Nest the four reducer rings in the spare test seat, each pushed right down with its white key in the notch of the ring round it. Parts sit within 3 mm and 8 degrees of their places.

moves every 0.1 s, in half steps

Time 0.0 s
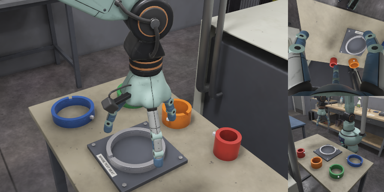C534 R499610379499600499472500596142t500418647i571541647m429541647e424510356

hold
Rt500498499i502501499m498501499
Rt500490495i509505495m491505495
Rt500481488i518510489m482510489
Rt500476483i521513484m479513484
Rt500481485i517510486m483510486
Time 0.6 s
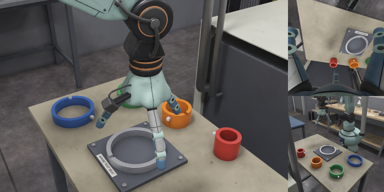C534 R499610379499600499472500596142t500397633i588551635m412551635e424510356

Rt500490491
hold
Ri502501498m498501498
Rt500501500i500499500m500499500
R490502514500494500500t500512510i489494508m511494508
R476506535500484500500
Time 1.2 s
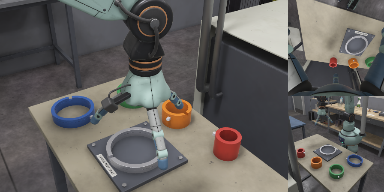C534 R498611380499600499471500596142t500393629i593553631m407553631e424510356

R459514564500472500500t500511509i489494508m511494508
R446520589500462500500t500508506i492495506m508495506
R436524601502458501500t500506504i494496505m506496505
R434528603502456501500t500506504i495497504m505497504
R432532604502454501500t500504502i495497503m505497503
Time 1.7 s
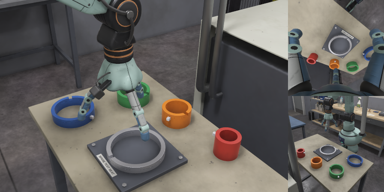C534 R486615400500600499443501582142t500407640i580546640m420546640e425510356

R434532605503454503500t500515506i480488508m520488508
R433534607503454503500t500505502i492495504m508495504
R436536603502454501500t500514505i479488507m521488507
R432540604502454501500t500493498i510506496m490506496
R434542603504454501500
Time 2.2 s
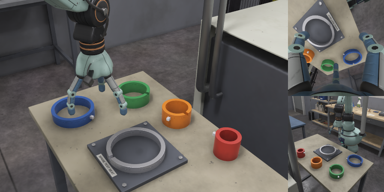C534 R466626431500600498412501547134t500420646i563536648m437536648e431513369

R434544603503454503500
R436544601501454502500
R436548601502454501500
R437552599504454501500
R437556597504454501500
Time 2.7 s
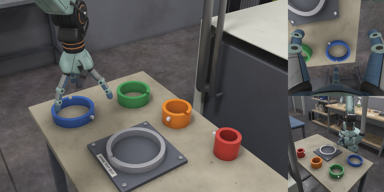C534 R448638458500600499400500506142t500410643i577544643m423544643e433521392

R440562594502454501500
R447564583502460501500
R460562566502468501500
R474556545502480501500
R486544523502490501500
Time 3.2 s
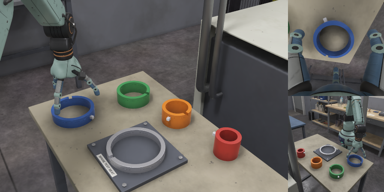C534 R435654477500600499404500473142t500410643i577544643m423544643e431534413

R496526509
hold
hold
R502502501
R504514501502500501500
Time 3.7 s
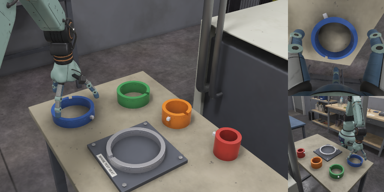C534 R435658479500600500404500472142t500410643i577544643m423544643e431536415

R508524502
R508532502
R503532503t500509504i494497504m506497504
R500526500t500514504i489494504m511494504
R500516500i489494504m511494504
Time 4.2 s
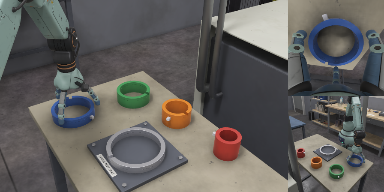C534 R436665479500600500404500472142t500418646i573542645m427542645e432540418

Rt500501501i496498502m504498502
Rt500513504i481489506m520488506
Rt500529506i461477506m540476506
Rt500539504i449470501m552469501
R500502500500502500500m552469501
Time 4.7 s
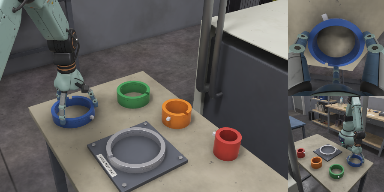C534 R436666479500600500404500472141t500422648i568539647m432540647e432540418

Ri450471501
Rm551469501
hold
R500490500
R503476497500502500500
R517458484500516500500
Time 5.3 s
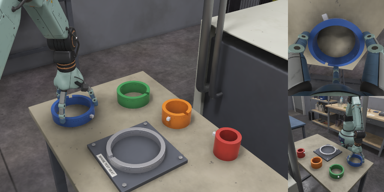C534 R436663479500600501404500473140t500422648i567539647m432540647e432539417

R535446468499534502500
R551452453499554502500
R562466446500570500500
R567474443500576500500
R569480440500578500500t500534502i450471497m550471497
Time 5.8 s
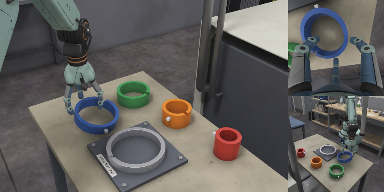C534 R450653467500600501403500525063t500453651i531518651m469517651e437529404

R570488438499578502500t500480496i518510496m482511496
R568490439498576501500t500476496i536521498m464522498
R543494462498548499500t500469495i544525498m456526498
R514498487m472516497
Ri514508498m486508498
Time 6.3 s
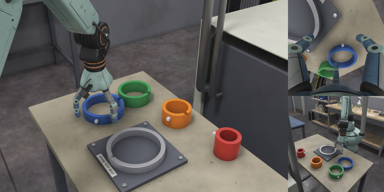C534 R463650455500600501428499569125t500428647i560535648m440535647e441526396

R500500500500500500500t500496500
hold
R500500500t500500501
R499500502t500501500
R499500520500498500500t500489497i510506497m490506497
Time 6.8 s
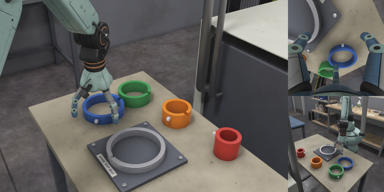C534 R463650455500600501428499569135t500424647i565538647m435538647e441526396

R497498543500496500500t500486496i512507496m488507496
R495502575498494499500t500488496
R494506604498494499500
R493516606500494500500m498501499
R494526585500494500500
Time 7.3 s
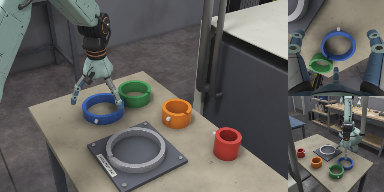C534 R462652476500600500425500566142t500411643i577544643m424544643e442536410

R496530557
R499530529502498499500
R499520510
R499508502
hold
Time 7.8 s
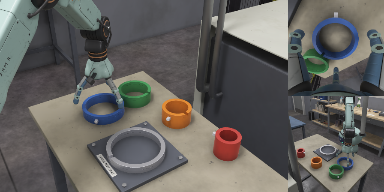C534 R461658484500600500423500564142t500411642i577544643m423545643e442543417

hold
R502512499
R504526499
R504534499
R502532501t500508504i494497503m505497503
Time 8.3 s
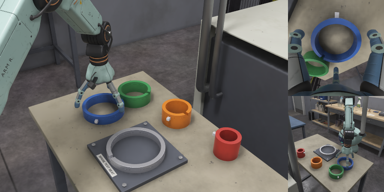C534 R462662484500600500423500564142t500411642i577544643m423545643e443545418

R500524500t500514504i489494504m510494504
R500516500
Ri493496502m508495502
Rt500499501i490494504m510494504
Rt500513504i470482506m530483506
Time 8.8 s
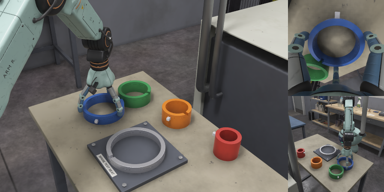C534 R462666484501600500423500564142t500421646i569540646m431540645e444547420

Rt500530505i451471502m549472502
Rt500537505i446470499m554470499
hold
R502500499t500536504
R500480500499498502500
R503458497499500502500
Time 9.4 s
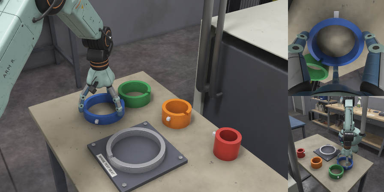C534 R462664484500600500423500564140t500421647i567538647m432538647e444546419

R516438471500510500500
R532432440500524500500
R547448413500536500500t500535504i448471499m552471499
R558466397500546500500t500534504i449472499m551472500
R562480390499550502500
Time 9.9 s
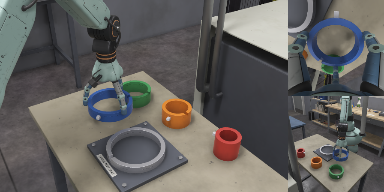C534 R471651467500600501441499581140t500421647i567538647m432538647e446533404

R562488388499552502500t500533504i450472500m549472500
R562494388498552499500
R559500391498550499500i451473500m548473500
R552506404498540501500
R544512418498532501500
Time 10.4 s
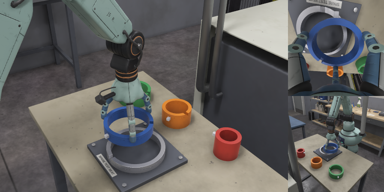C534 R486650440499600501480499598140t500421647i567538647m432538647e450525388

R530518448498518499500t500532505i452473501m548473501
R518518472
R507512487498502499500
Rt500535504i451472499m550472500
Rt500537504i449471499m552472499
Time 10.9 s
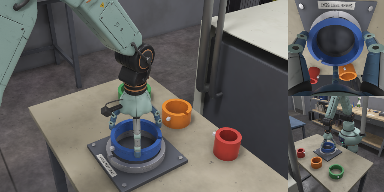C534 R492653430499600500492500600140t500420647i567537647m432537647e453526386

hold
hold
R498502499501500498500
R498504499
R498504501499500498500
R498506501m551471499
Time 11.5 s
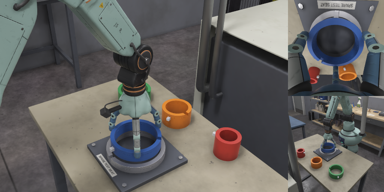C534 R492654430501600500492500600140t500420647i567537647m432537647e453526386

R498508499t500536504i450471499m550471500
R500508500t500535504i451472499m549472500
R500510500
R500510500i452472500m548472500
R500510500
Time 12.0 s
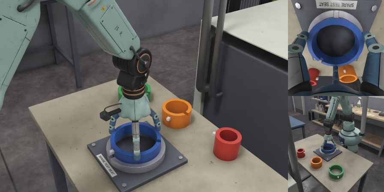C534 R491657430501600500492500600140t500420647i567537647m432537647e454527388

R500510500
R500510500t500534505i453472501m547473501
R500510500
R500510500
R500510500t500537504i450471499m550471500
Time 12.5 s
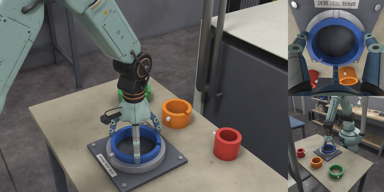C534 R491660430501600500492500600140t500420647i567537647m432537647e455529389

R500508500
R500506500t500538504i449470499m551471499
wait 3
Rt500519504i474485504m526485504
R500498500t500499500i500500501m500500501
Rt500498500i502501500m498501500
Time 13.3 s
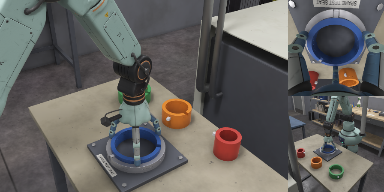C534 R491661430501600500492500600142t500418646i569538647m431538647e456530390

Rt500496500i503502500m497502500
Rt500495498i504503498m495503498
Rt500497498i504504498m496504498
Rt500499499
Ri501502499m499502499
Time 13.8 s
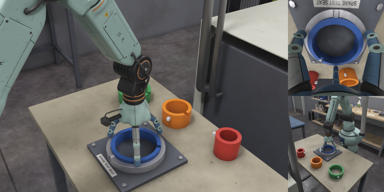C534 R491661430501600500492500600142t500414645i574542645m426542645e456529389

R500496500
R500480500t500501500
R498464506500498500500
R498456541500494500500
R496460580500490500500t500506502i497498502m504498502
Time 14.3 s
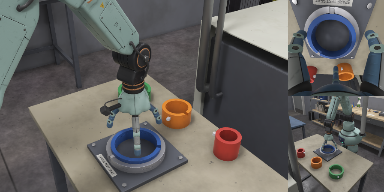C534 R491653436501600500489500599142t500415645i573542645m426542645e453527388

R495472608500484500500
R494484618500480500500
R494490620500478500500i496498501m505498501
R494492620502476501500i498499501m502499501
R495496623502476501500t500509503i487493504m513493504
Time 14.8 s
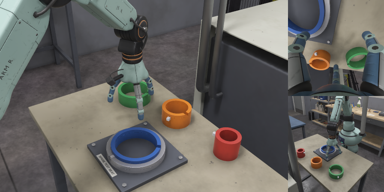C534 R490650468501600499470501595142t500421647i569539647m432539647e453537404

R495500621502476501500t500502500i498499500m501499500
R493504622502476501500t500513503i483490504m518490504
R494508620502478501500t500497498i504503497m496502497
R496512604502482501500t500509502i488493502m513493502
R496516586502486501500t500493498i509505497m491505497
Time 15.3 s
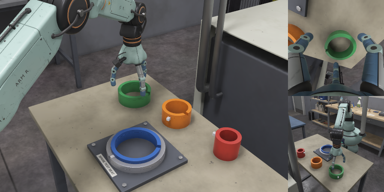C534 R488651496500600499453501588124t500428648i560535649m441534649e453558423

R498518557502492499500
R500518533m490506497
R500510515
hold
R500500500
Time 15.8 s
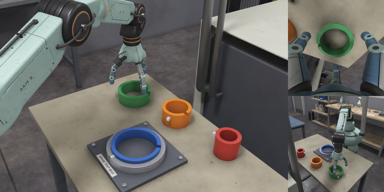C534 R488655505500600500450500586138t500423647i567538647m434539647e453568429

hold
R500502500
R504512499
R506526500501500502500
R506534502
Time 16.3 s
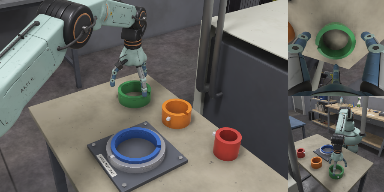C534 R488658505499600501450499586138t500423647i567538647m434539647e454569429

R504536501500500500500t500507500i496498500m505497500
R500528500t500513500i491495500m510494500
R500516500i491495500m510494500
Rt500507499i492496499m504498499
Rt500494500i501501500m501499500
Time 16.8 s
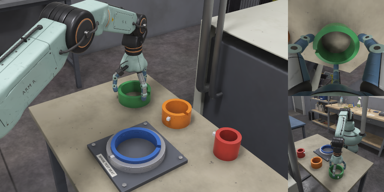C534 R489663505500600500450500586120t500433646i559534646m441535646e454573430

Rt500508502i483490502m519488502
Rt500525502i464479499m538477498
Rt500539499i450471491m550471490
hold
R501500498t500537498
R500490500i451473491
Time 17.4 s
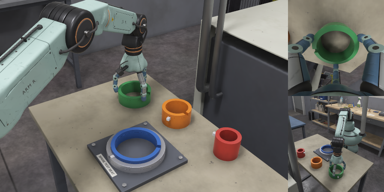C534 R489663505500600500450500586116t500433648i557532647m444532647e454573430

R501474496500502500500
R500452475500516500500
R501436447500534500500
R504438420500554500500
R505452402499568502500
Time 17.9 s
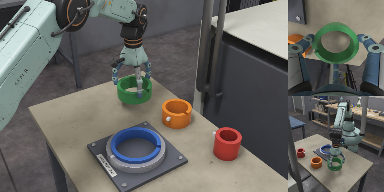C534 R489650492500600501478499598116t500433648i557533647m444532647e454556422

R504466396499574502500
R505474392499576502500
R506480388499578502500
R506484390498576501500
R506488390498576501500
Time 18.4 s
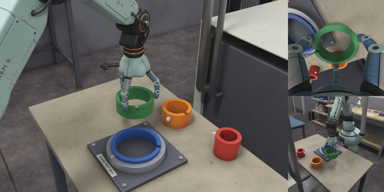C534 R491645463500600501548499588116t500433648i557533647m444532647e453535402

R506492390498576501500
R506496390498576501500
R505500394499572502500
R504506406500560500500
R504510420498546499500
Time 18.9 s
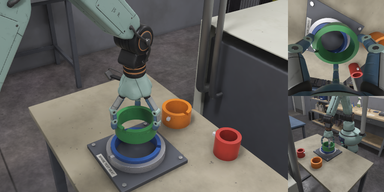C534 R492645435500600501591499541116t500433648i557533647m444532647e450524386

R503514447498526501500
R501514471498510501500
R501508488
hold
hold
hold
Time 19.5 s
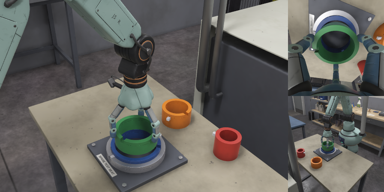C534 R492647429500600500594500534116t500433648i557533647m444532647e450524383

R499502502
R499506504
R497506503499498498500
R497506503
R498508501
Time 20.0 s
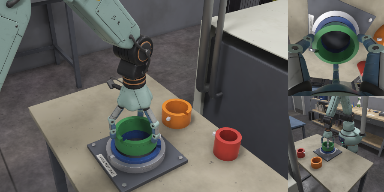C534 R492649429501600499594500535116t500433648i557533647m444532647e451524384

R500508500
R500508500
R500508500m549473490
R500510500
R500510500
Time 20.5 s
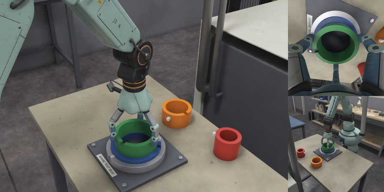C534 R492651430501600499594499535116t500433648i557533647m444532647e452525385

R500508500
R500508500
R500508500
R500508500
R500510500
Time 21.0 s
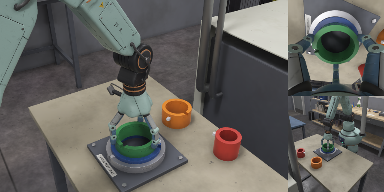C534 R492654430501600499594499535116t500433648i557533647m444532647e453526386

R500510500
R500508500
R500508500
R500508500
R500508500
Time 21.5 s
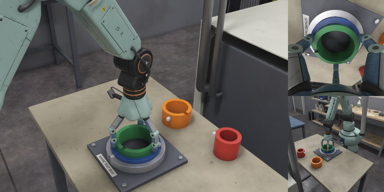C534 R492657430501600499594499535116t500433648i557533647m444532647e454528388

R500508500
R500508500
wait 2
R500502500t500527501i461480497m538479496
R500500500t500509501i487493501m513493501
Rt500499500i501501500m499501500
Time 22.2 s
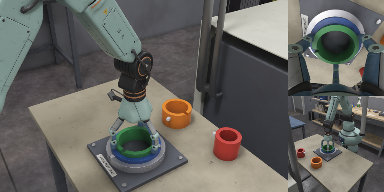C534 R492659429501600499594500535117t500432648i558533647m443532647e455528388

Rt500497500i503502500m497502500
Rt500495500i504502500m496502500
Rt500494499i506503500m495503500
Ri503502500
hold
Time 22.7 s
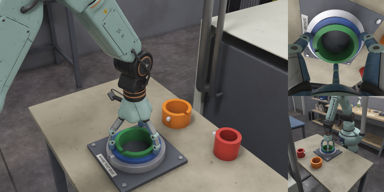C534 R492659430501600499594500535131t500425647i564537647m437536647e455528388

R500496500t500501500
R500480500
R503464505500498500500
R515458522500484500500
R532462543500466500500t500505500i496498500m503498500
